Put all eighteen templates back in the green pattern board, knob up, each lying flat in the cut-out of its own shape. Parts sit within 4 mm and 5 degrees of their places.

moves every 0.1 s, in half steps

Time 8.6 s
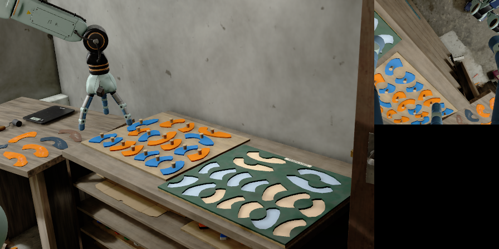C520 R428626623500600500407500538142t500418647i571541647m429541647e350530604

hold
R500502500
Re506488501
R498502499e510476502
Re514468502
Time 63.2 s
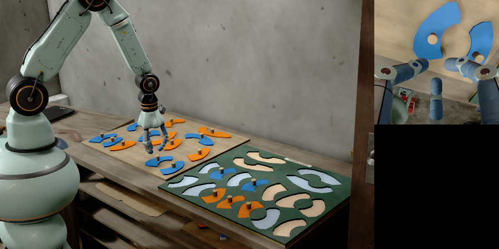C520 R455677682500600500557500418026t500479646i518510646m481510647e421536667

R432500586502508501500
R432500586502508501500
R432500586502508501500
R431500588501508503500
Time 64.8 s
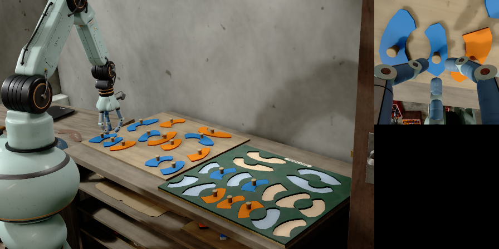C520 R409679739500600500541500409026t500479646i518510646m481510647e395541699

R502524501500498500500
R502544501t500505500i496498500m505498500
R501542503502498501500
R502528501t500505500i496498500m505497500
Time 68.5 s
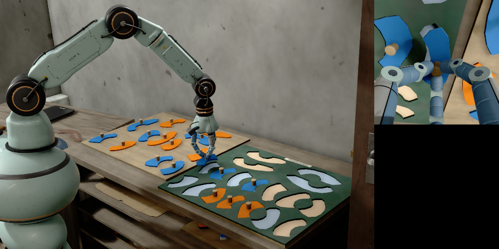C520 R506681668499600499458500591011t500487646i512507646m488507647e444558657

R508520492
R503506499t500507497i492496496m509493495
hold
hold
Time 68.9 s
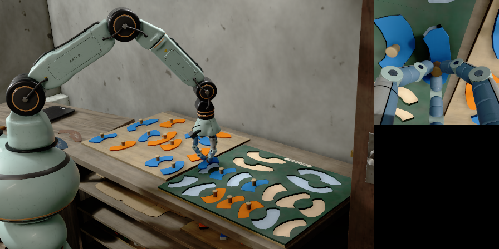C520 R506683668500600499457501590012t500486646i512507646m488506647e445560657

hold
hold
hold
R498500499
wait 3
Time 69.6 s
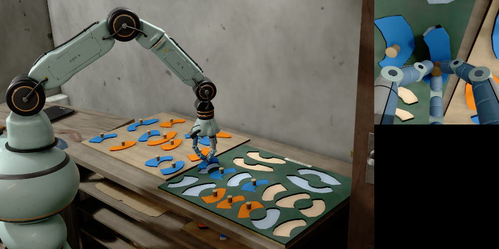C520 R506683668500600499457501590012t500486646i512507646m488506647e445560657

R500508500500496496500
R500516500501494492500
R500518500501496494500
R500516500
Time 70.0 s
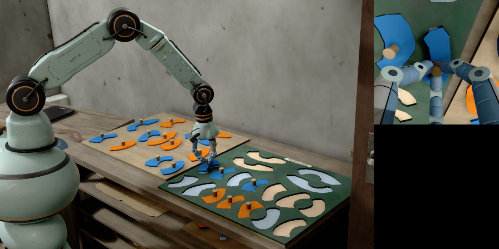C520 R506686668504600499454502589012t500486646i512507646m488506647e445560657

R500514500
R500512500
hold
Ri493495496m510495494
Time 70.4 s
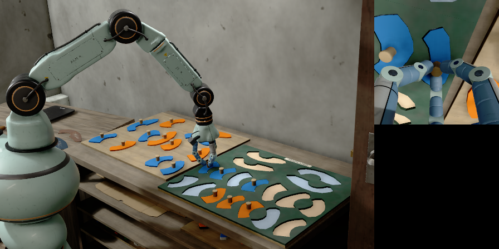C520 R506688668504600499454502589012t500486646i512507646m488506647e446561657

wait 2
Rt500504498i496498498m505497498
Rt500499500i499500500m500500501
Rt500498500i502501500m498501500
Rt500497500i503502500m497501500
hold
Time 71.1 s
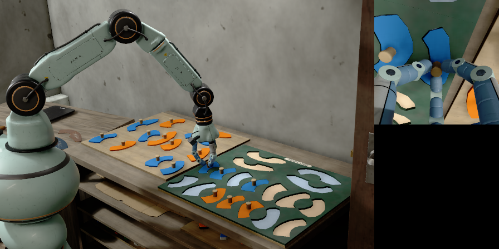C520 R506688668504600499454502589017t500483646i514508646m485508647e446561657

Ri501501500
R500488500t500496500i503502500m496503500
R500466500
R483450514
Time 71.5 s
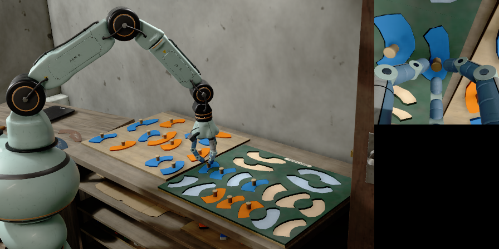C520 R506683668504600499454502589025t500480646i517510646m482510647e445559657

R454450537m499501500
R430464557500504500500i501501501
R416480568500506500500
R411494570501508503500
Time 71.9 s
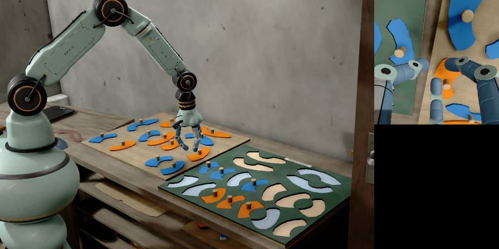C520 R490677680505600499457503590027t500479646i518511647m481511647e435549663

R411500570501510503500
R411500570501510503500
R411500570501510503500
R409500570501510503500
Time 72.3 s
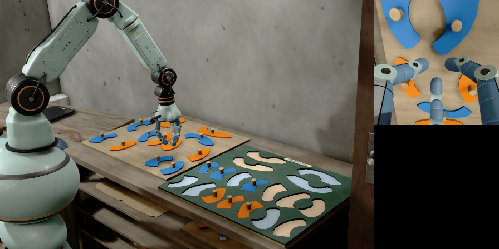C520 R473677694504600499463502593027t500479646i518511647m481511647e426543671

R409500570501510503500
R411500570501508503500
R411500570501508503500
R411500568501510503500
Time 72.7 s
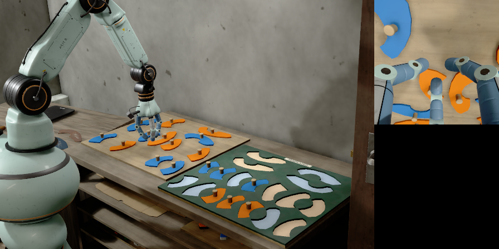C520 R451677711503600499471502596027t500479646i518511647m481511647e417540680

R411500568503510503500
R411500570503510503500
R410500572501510503500
R410500572501510503500
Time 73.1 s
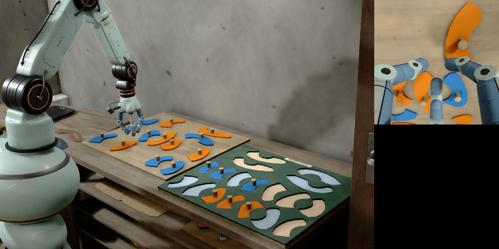C520 R431677726502600499478501598027t500479646i518511647m481511647e407539689

R411500568501510503500
R411500568501508503500
R411500570501508503500
R411502568501510503500
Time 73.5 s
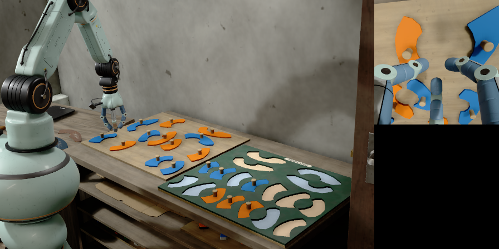C520 R412677741501600499485501599027t500479646i518511647m481511647e396540697

R413504569501510503500
R426508560501506503500
R444512543501504503500
R467512527
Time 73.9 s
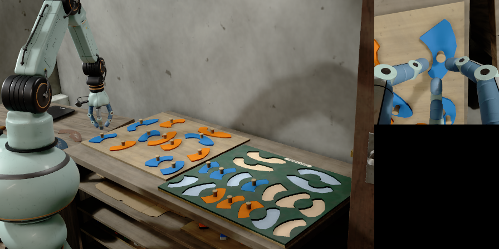C520 R397679752500600499490501599027t500479646i518511647m481511647e388544704

R486506512
R497502501502500501500
hold
hold
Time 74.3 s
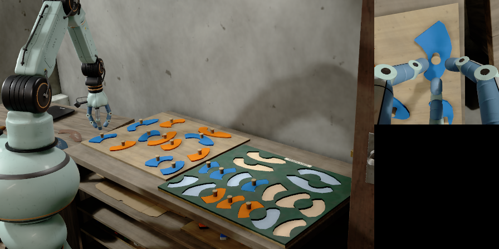C520 R396679753500600500490500600027t500479646i518511647m481511647e387545705

hold
R500524500
R502544501500498500500t500505500i495497499m505497499
R502544501
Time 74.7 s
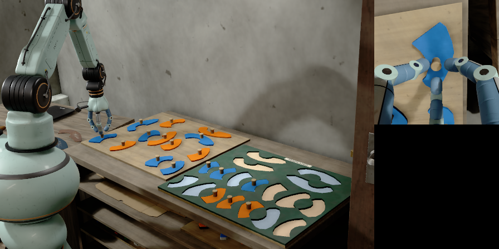C520 R396685753500600500489500599022t500482647i516510647m483509647e388548708

R500528500t500505500i495497500m505497500
R499514497t500505500i496497500m504498500
R500504500t500505500i496498500m504498500
Rt500499500i496497500m500501500
Rt500503498i496498498m504497498
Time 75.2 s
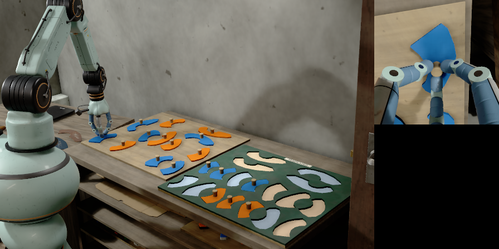C520 R396688753500600500489500599014t500485647i512507647m486508647e389550710

Rt500507496i491495495m509494495
Rt500510495i489494493m513492493
R500498500t500508497i492495495m510494495
R501478498i492495495
R505456493i491495495
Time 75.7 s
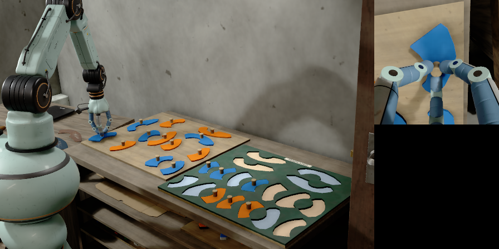C520 R397685753500600500489500599012t500486646i511506646m487507647e388549709

R525448467t500508496m510494494
R548452440m511494494
R562470422
R568488414t500509496i489494494m512493494
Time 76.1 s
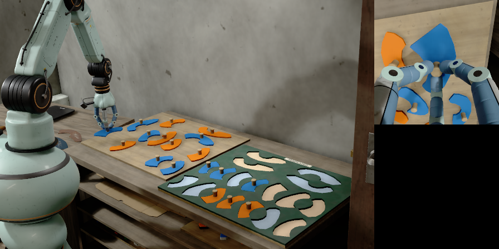C520 R407676739499600500489499599011t500487646i511507646m488507646e392540698

R570498413
R570500415t500510495i488493493m513492492
R570498413
R570500408
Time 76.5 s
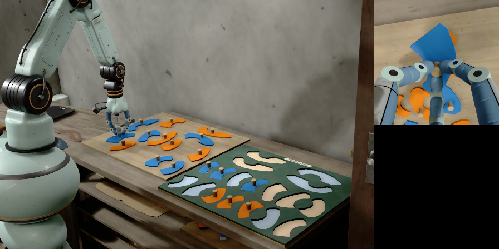C520 R420676723499600501489499599011t500487646i511506646m488507646e401536689

R569500410
R571500411
R570500413
R571500411
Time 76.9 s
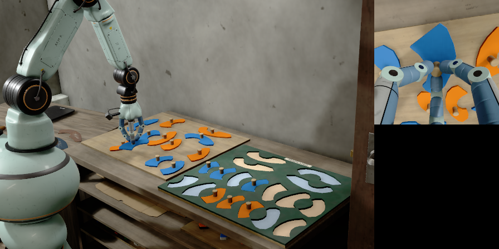C520 R438676701499600501489499599011t500487646i511506646m488507646e410535678

R571500411
R571500411
R571500411
R571500411
